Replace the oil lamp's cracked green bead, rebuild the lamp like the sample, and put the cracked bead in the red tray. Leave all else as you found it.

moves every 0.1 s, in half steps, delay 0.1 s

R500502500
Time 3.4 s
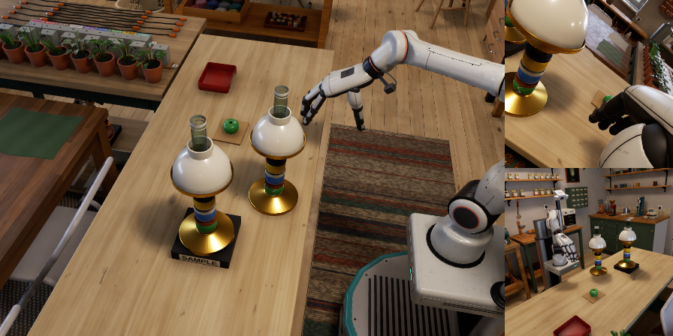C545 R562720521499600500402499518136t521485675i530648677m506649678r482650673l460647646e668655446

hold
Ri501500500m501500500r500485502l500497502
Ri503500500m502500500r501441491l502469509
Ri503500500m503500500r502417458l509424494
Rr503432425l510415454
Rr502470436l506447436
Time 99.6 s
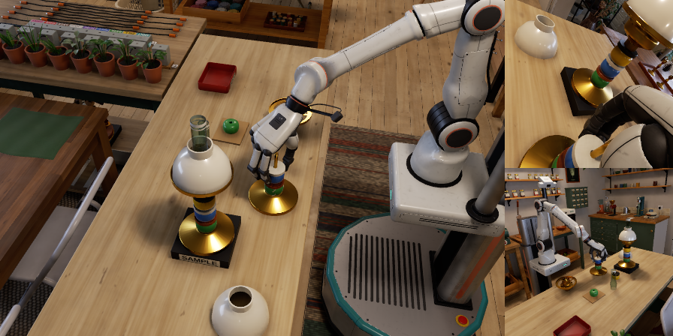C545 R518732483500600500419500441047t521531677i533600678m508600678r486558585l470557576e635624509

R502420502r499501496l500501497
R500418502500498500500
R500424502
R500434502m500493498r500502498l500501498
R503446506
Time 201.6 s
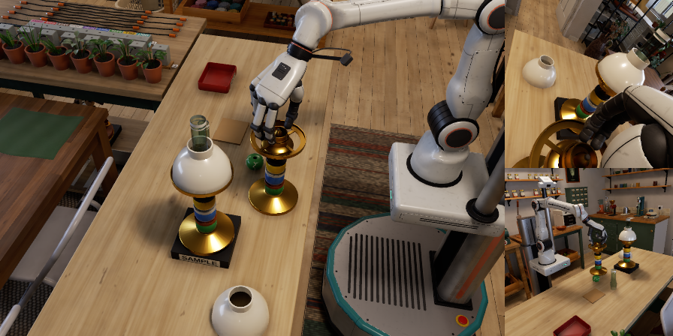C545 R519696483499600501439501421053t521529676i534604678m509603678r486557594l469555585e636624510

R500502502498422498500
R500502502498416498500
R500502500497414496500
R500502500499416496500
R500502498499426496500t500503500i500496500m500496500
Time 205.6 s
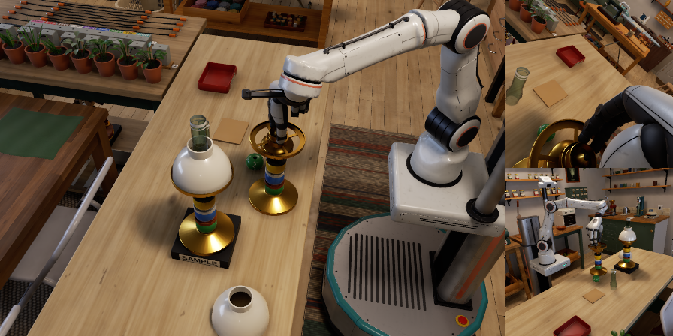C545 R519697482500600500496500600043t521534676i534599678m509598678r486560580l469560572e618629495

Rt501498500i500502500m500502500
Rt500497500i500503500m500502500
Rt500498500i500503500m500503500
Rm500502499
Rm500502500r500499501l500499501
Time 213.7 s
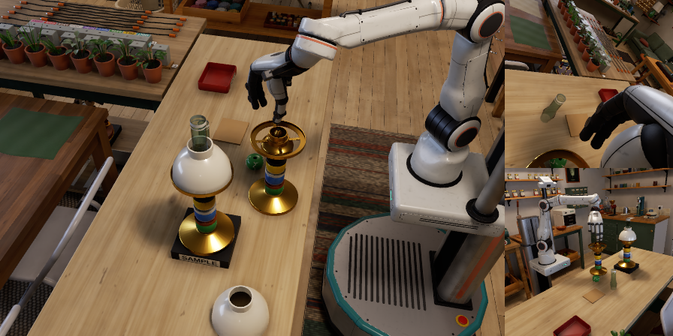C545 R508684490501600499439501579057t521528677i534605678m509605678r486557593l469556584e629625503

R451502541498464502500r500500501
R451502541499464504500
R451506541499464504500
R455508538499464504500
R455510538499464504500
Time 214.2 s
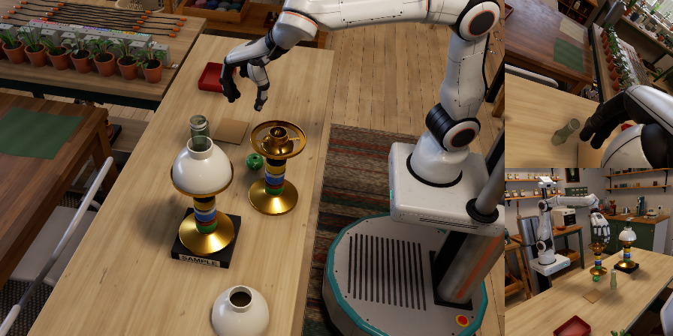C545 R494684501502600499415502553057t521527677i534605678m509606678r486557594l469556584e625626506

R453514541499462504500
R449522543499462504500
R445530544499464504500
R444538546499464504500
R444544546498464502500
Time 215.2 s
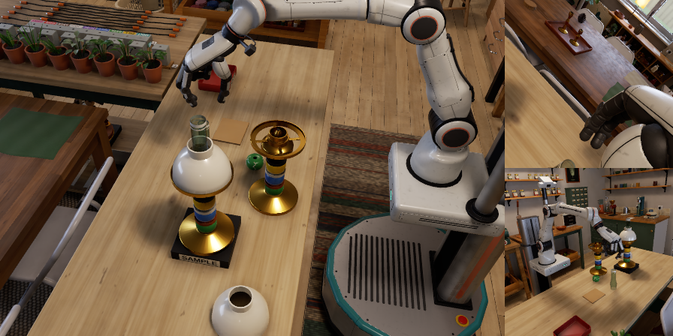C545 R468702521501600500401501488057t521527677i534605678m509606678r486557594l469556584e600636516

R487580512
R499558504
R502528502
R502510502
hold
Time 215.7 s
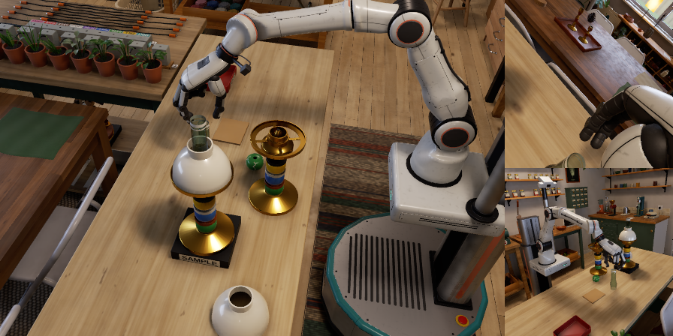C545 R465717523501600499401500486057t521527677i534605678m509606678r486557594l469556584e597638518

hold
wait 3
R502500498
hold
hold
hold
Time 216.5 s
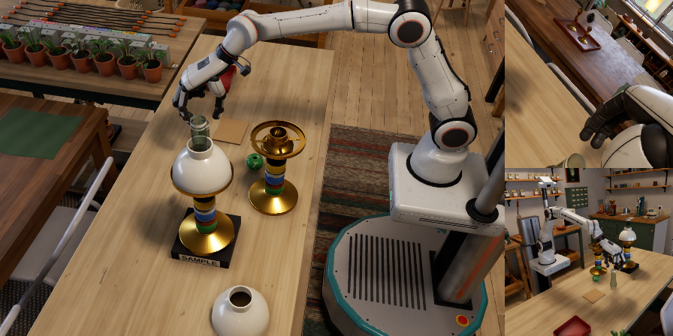C545 R465717523500600499401500486057t521527677i534605678m509606678r486557594l469556584e598638517

R504516499t500506500i500494500m500495500
R504534499
R504548499t500505500i500494500m500495500
R502550502t500501500i500498500m500499500
R502542502t501507499i500496499m500496499r500500498l501500499
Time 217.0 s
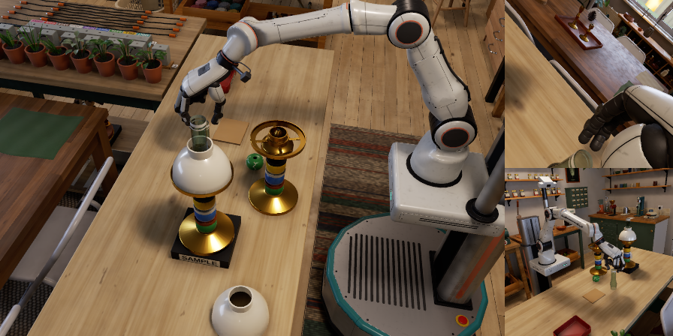C545 R465724523500600499401500486045t521533677i534599678m509600678r486557594l469556584e596639518

R502530502t500504500i500496500m500495500r500501500l501500500
R504514499t500504500i500495500r500500501
Rt499503500i500496500m500496500r500500501
Rt500504500i500494500m500495500
Rt500504500i500495500m500495500
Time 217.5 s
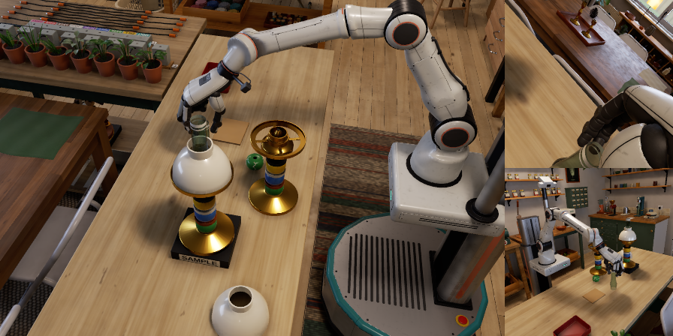C545 R465730523500600499401500486033t521539676i534593678m509594678r486557594l470556584e595640518

Rt500504500i500495500m500495500
Rt500499500i500499500m500499500
Rt500507498i499497499m500497499r500500498l500500499
Rt501515496i499494498m499495498r500500496l500500496
Rt502519494i499491497m499492496r500500496
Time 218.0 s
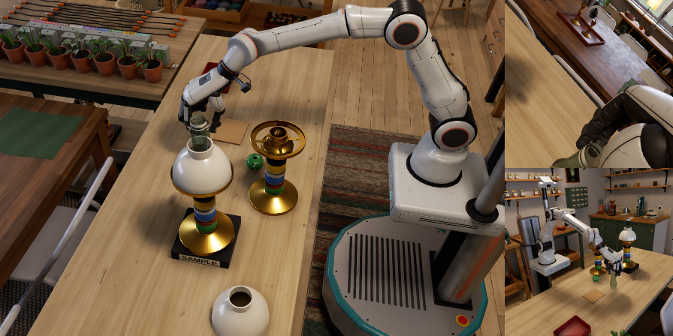C545 R465730523500600499401500486026t521542676i533588678m509590678r486557592l470556583e595640518

Rt502517495r500500496l501501496
Rt502517496i499490498m500491497r500500496l501501496
Ri498491497r500500496
R502496502r500501496l500501497
R502478502r500501496l500501497
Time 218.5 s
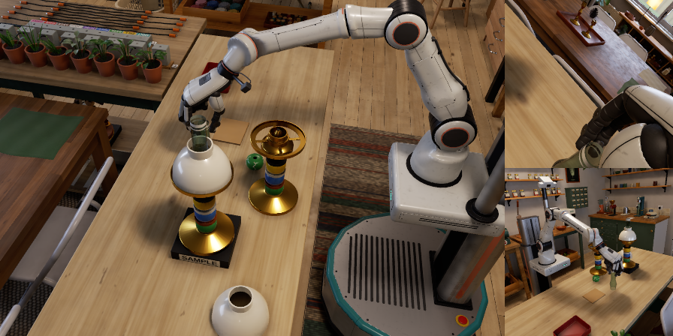C545 R465730523500600499401500486025t521543676i534588678m509590678r486557585l470557577e596640518

R502454500
R504428497t502518495r499501497l500501497
R507410495
R511398492r499502498l500501498
R517396490
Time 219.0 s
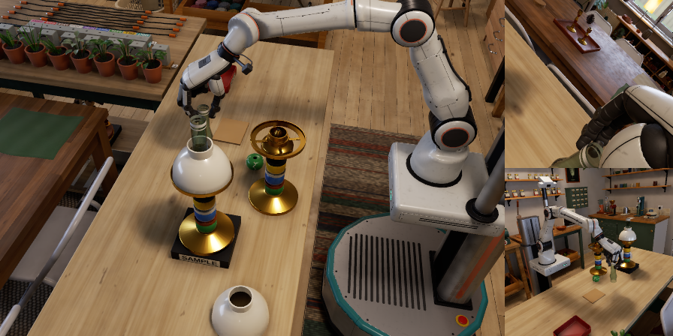C545 R466709522500600499401500486025t521543676i533588678m509590678r486559581l469559573e600637517

R522398485
R528398480r500502498
R533402475500498498500
R537404473500496498500
R541406472
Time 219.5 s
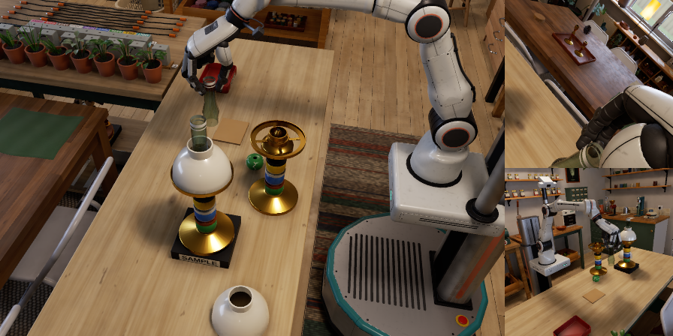C545 R474682516500600499401500485025t521543676i533588678m509590678r486561579l469559572e608632514

R544410470
R551416463500498500500
R559424456
R568438450500496498500
R577454443
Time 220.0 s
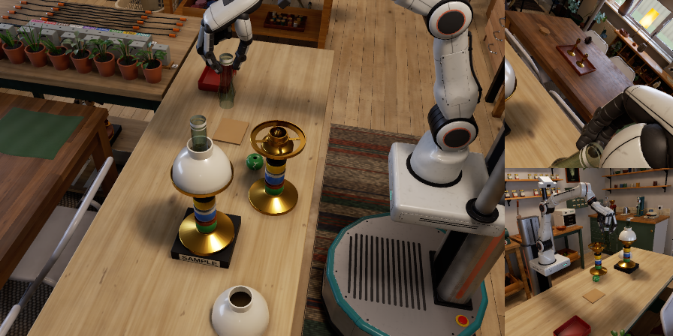C545 R488660505499600500401499484025t521543676i533588678m509590678r486561579l469559572e619628511

R583474440500496498500
R586486438500496498500
R588496438500496498500
R586504438500496498500
R573518446498496498500
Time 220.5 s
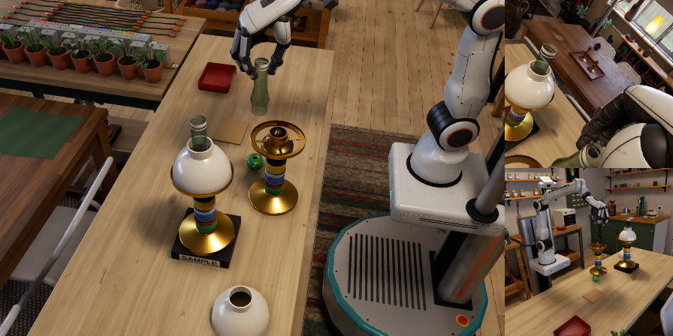C545 R511656488499600500402499481025t521543676i533588678m509590678r486561579l469559572e641624509

R559532458
R535540477499498496500
R511540492
R500528500
hold
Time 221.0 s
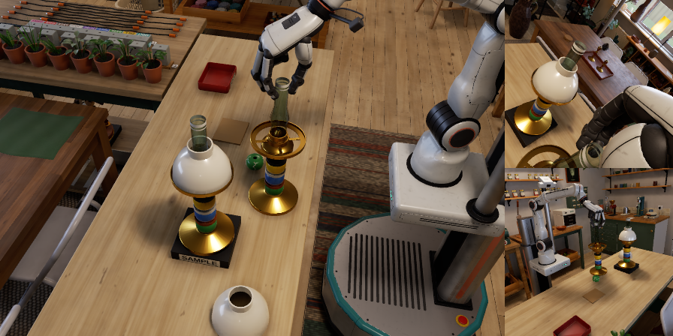C545 R519665482501600500402501479025t521543676i533588678m509590678r486561579l469559572e650624510

hold
hold
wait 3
R501502504
hold
hold
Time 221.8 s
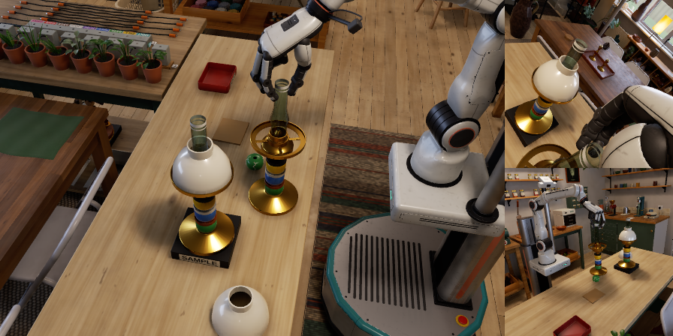C545 R519665483501600499402501479025t521543676i533588678m509590678r486561579l469559572e649623510

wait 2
R500502502
R500506502
R500510502
R500510502
R502510502
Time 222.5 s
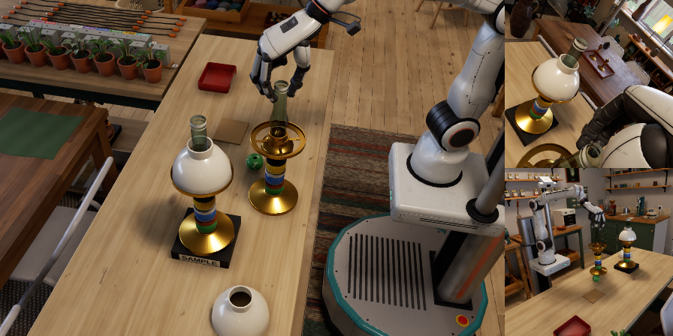C545 R519666483501600500402501479025t521543676i533588678m509590678r486561579l469559572e649623510

R502510500
R502510500
R502510502
R502510502
R502510502
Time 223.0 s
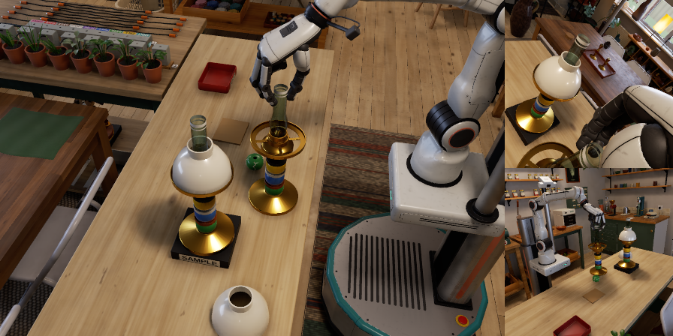C545 R519669483501600499402501479025t521543676i533588678m509590678r486561579l469559572e650624510

R502510502
R502500502
R500500502
hold
hold
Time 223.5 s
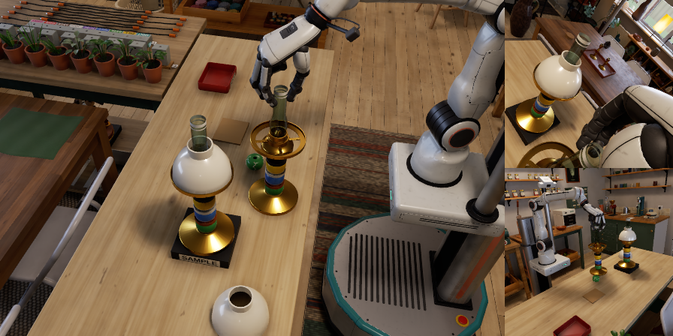C545 R519669482501600500402501479025t521543676i533588678m509590678r486561579l469559572e650624510

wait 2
Rt502514496i499493498m500493497
Rt501506499i500497500m500497499
Rt500499500i500501500m500501500
Rt500499500i500501500m500501500
Rt500499500i500502500m500502500
R502498502t500498500i500502500m500502500
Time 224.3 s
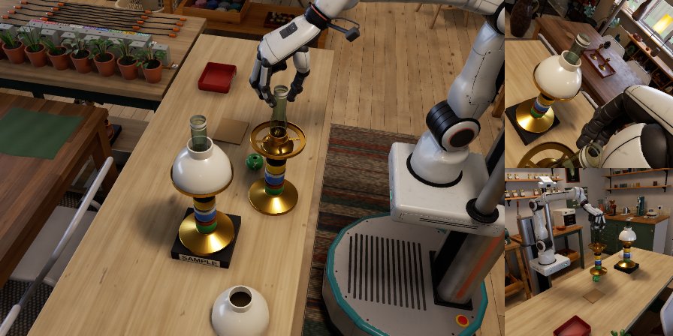C545 R519669482501600499402501479029t521541677i534590678m509592678r486561579l469559572e650624510

R502480502t500495500i500506500m500505500r500499501l500499501
R500454500t500492500i500509500m500507500r500498506l500498505
R499430492t500495500m500506500r500498505
R497422476t501500500i500502500m500501500r500498509l501498508
R494454440500498500500t501496500i500505500m500505500r500500506l501500505
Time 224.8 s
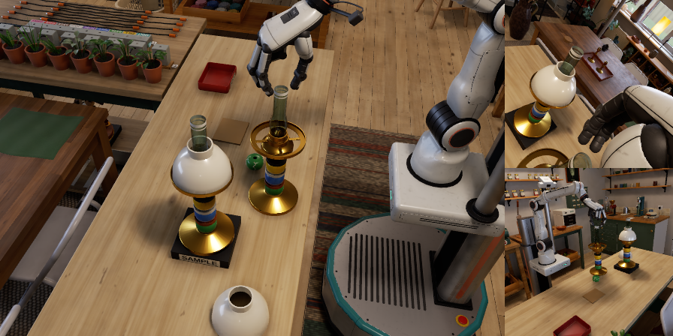C545 R518655480500600499402500479043t521534677i534599678m509599678r486558586l469557578e646623509

R490496409t500490500i500510500m500510500r500500505l500501504
R487518391500498500500t500485500i500515500m500515500r500500503l500500502
R487520389t500487500i500513500m500513500r500500503
R487520391498498500500r500499502l501499501
R486522395498496500500r500499502l501499501
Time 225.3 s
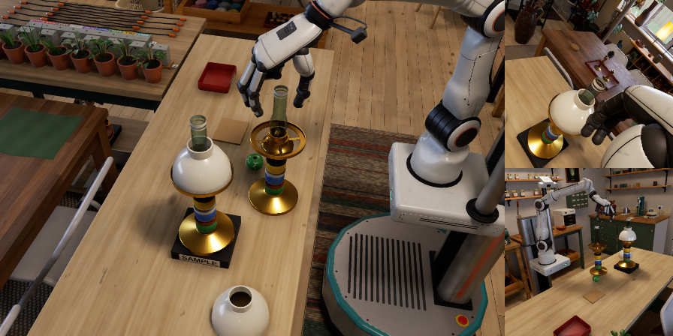C545 R515657452501600500402501478076t521518677i534615678m509616678r486558593l469556583e635624504

R484530397l501499501
R482538399l501499501
R481546408498498502500
R480554410l500500501
R477564416
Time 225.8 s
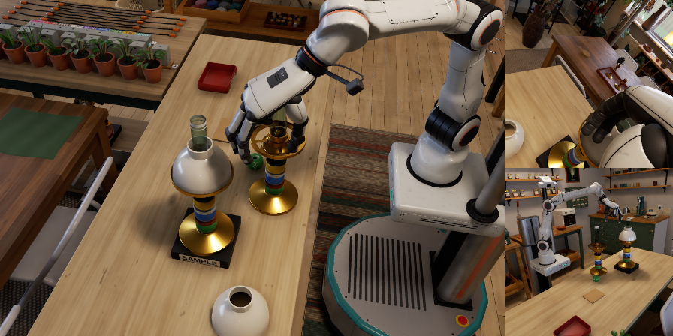C545 R509667424501600501403501476078t521517677i534616678m509616678r486557594l470555584e623628494

R475570421496498501500
R473574423
R474576425498498502500
R476578427498498502500
R476580429
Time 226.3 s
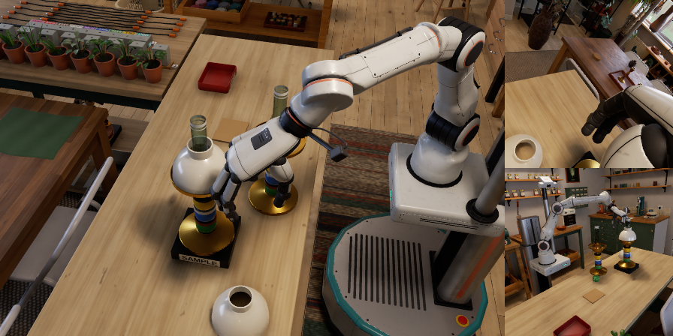C545 R502687402501600500403501474078t521517677i534616678m509616678r486557594l470555585e611635481

R477586436498498502500
R480592444
R484598456
R488602467
R493606479
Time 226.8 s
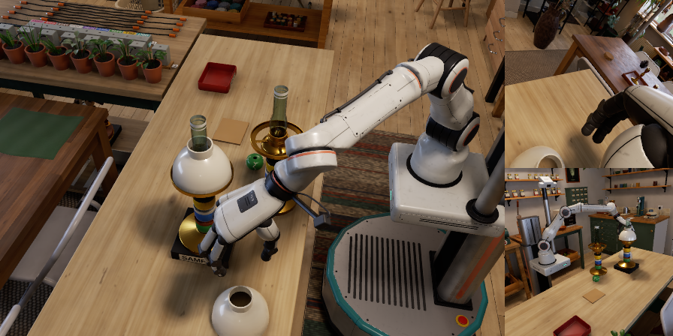C545 R497712387501600501404501473078t521517677i534616678m509616678r486557594l470555585e603645471

R496600488
R499580496
R500558502
R503528504
R503510506
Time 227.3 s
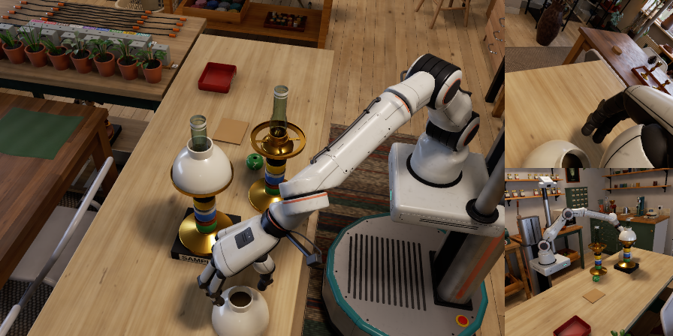C545 R496731385501600500404501473078t521517677i534616678m509616678r486557594l470555585e601648468

hold
hold
R501520504t500503500i500497500m500497500
R499538504t500505500i500495500m500495500
R501544504t500505500i500495500m500495500
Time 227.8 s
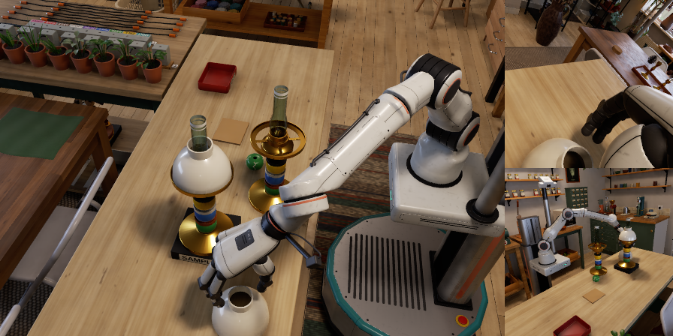C545 R496735385501600500404500474073t521519677i534613678m509614678r486557594l470555585e600648468

R502534502t500504500i500495500m500495500
R502518502t500504500i500495500m500495500
R502508502500498500500t500504500i500495500m500495500
Rt500504500i500495500m500495500
Rt500504500i500494500m500495500
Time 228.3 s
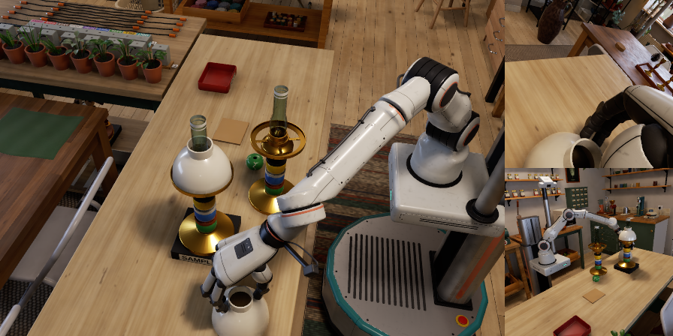C545 R496740385501600500404501473059t522526677i534606678m509606678r486557594l470555585e599649467

Rt500504500i500494500m500495500
Rt500499500i500494500m500495500
Ri500494500m500495500
Rt500506499i499498499m500498499r500500499l501500499
Rt501514498i499497499m500498499r500500496l501501496
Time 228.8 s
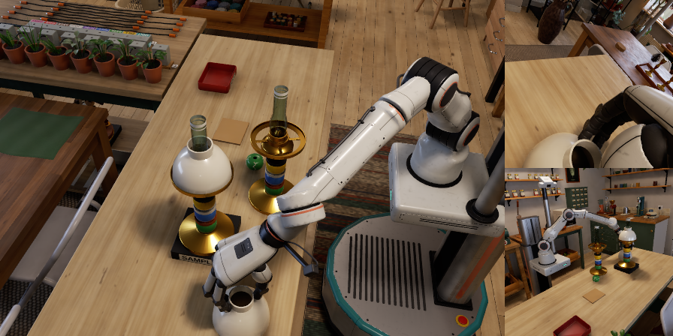C545 R496740385501600500404500473053t521525677i534598678m509599678r486557594l470555585e599649467

Rt501519497i499496498m500496498
Ri499494498r500500496l501501496
Ri499492499m500492498r500500496l501501496
Rr500500496
Rr500501496l500501497
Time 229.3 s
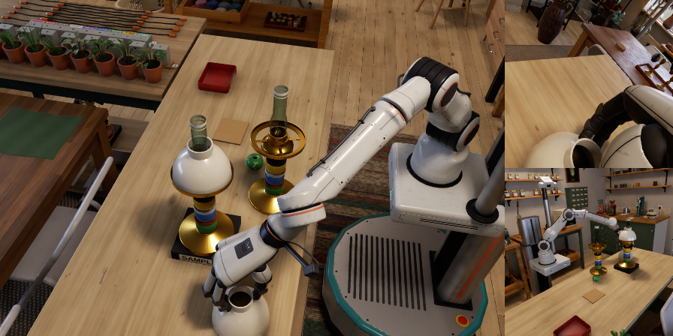C545 R496740385500600500404500473050t521528676i533600678m509601678r486557587l470557578e600649467

R502496502r500501496l500501497
R502478502
R503454504r499501496l500501497
R503424506
R507404509
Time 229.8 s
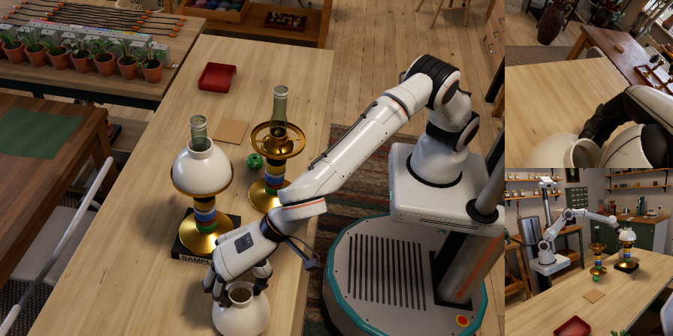C545 R496731386500600500404500473050t521529676i534600678m509600678r486558581l469559574e601647469

R512394515r500502498l500501499
R515394520
R520398528
R525400535m499493498r499502499
R530402544
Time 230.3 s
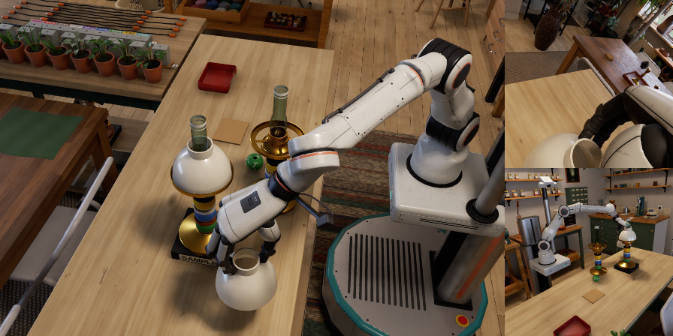C545 R500703392500600499404500473050t521529676i534600678m509600678r486560580l469560573e608639476

R533408550500502500500
R536414556
R541418561
R543424565502502498500
R546428569
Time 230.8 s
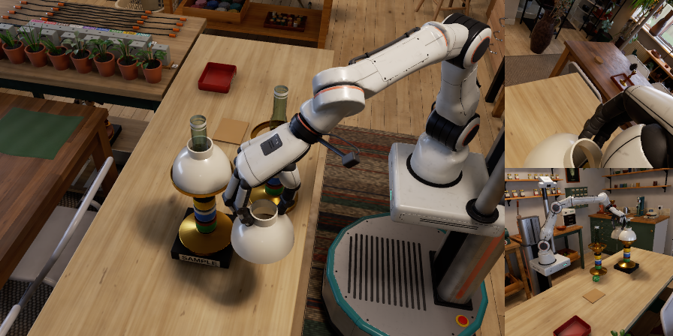C545 R510680407500600499403499474050t521529676i533600678m509600678r485561579l469560572e620630487

R546430569
R546428570502502498500
R542428571
R536428572
R526428575502502498500
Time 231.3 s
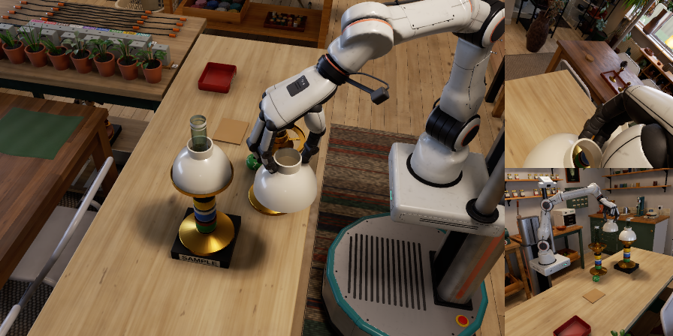C545 R521660426500600499403500475050t521529676i533600678m509600678r485561579l469560572e632625499

R516428576
R507428582
R499428583500502500500
R494436590
R491448594
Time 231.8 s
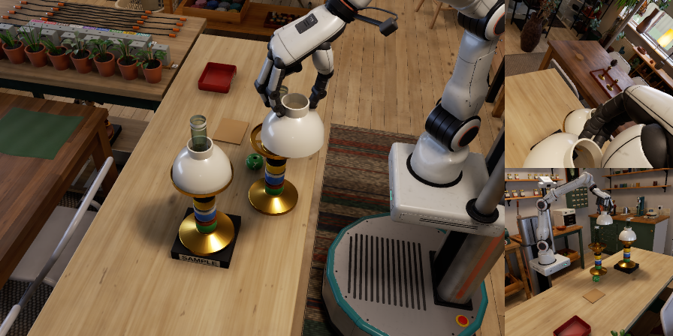C545 R522641448500600498403499477050t521529676i533600678m509600678r485561579l469560572e636624504

R489462600502502498500
R488474607
R490488606502502500500
R490500602
R493530582502502500500
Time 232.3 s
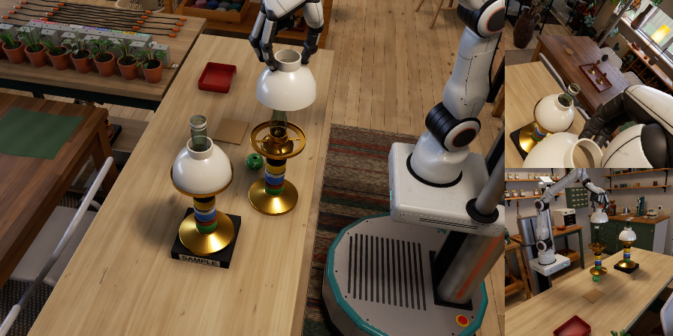C545 R519635475500600499402500478050t521529676i533600678m509600678r485561579l469560572e637624507

R496562557
R500586528
R503594510
R504598499
R502596500500502502500
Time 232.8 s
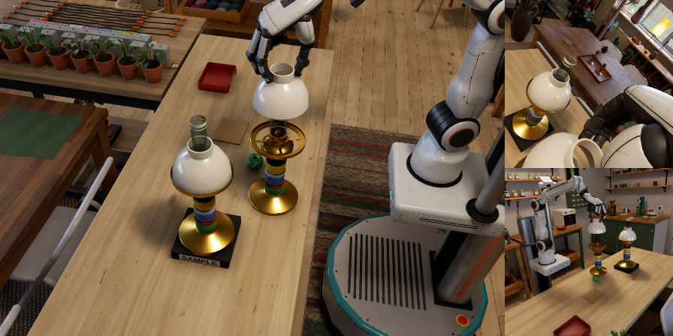C545 R518656483501600499402501478050t521529676i533600678m508600678r485561579l469560572e646623509

R502594500
R504590499
R504572499
R502548502
R502522502
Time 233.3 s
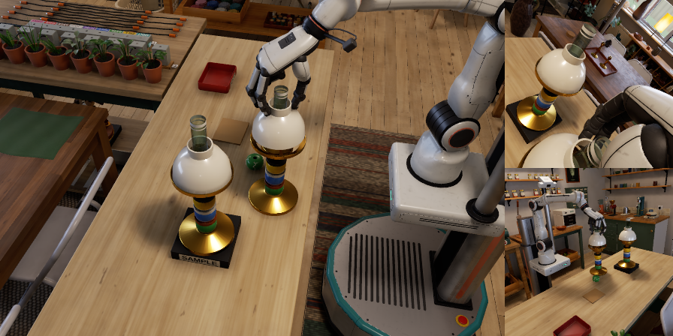C545 R518677483500600499402500479050t521529676i533600678m508600678r485561579l469560572e651624510

R502508502
R502500502
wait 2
R502502502
R502504500502500502500
R502506500
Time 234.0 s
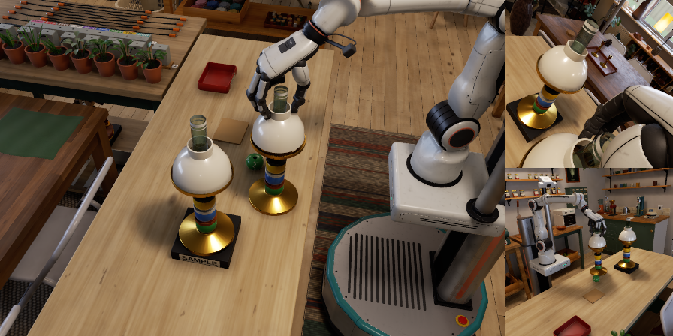C545 R518679483500600500402500479050t521529676i533600678m508600678r485561579l469560572e651624510

R502508502
R502508502
R502508502
R500508502
R500508502
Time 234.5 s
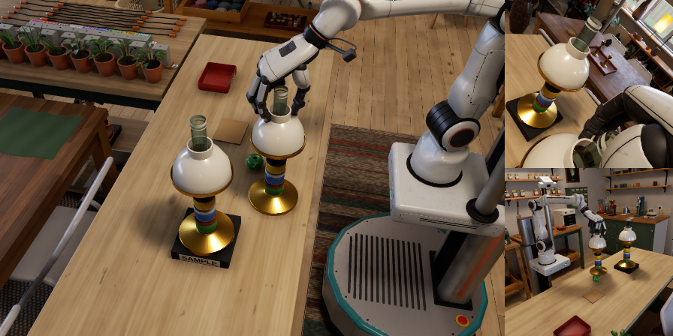C545 R518681482499600500402500479050t521529676i533600678m508600678r485561579l469560572e652624510

R502510502
R502510502
R502508502
R502508502
R502500502
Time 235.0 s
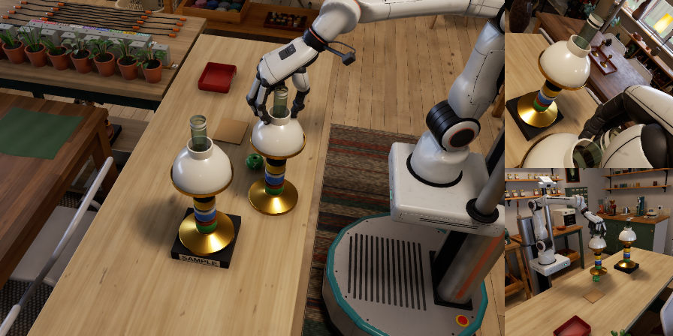C545 R518683483499600500402499479050t521528676i533600678m508600678r485561579l469560572e652624510

hold
hold
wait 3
Rt501509499i500495499m500496499
R500502502500498500500t500502500i500499500m500499500
Rt500499500i500501500m500501500
